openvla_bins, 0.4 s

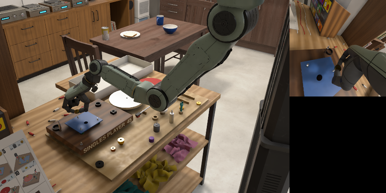R -327 78 1350, 0 86 51, -100 1 -1, 9, tips 22 36 128, 24 74 131, 8 54 76, -13 52 68. Base. Camera 869, 0 -86 -52

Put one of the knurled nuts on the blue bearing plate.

128 137 134 128 128 128 0 128 128 128 128 128 128 128 128 128 128 128 128 128 128 128
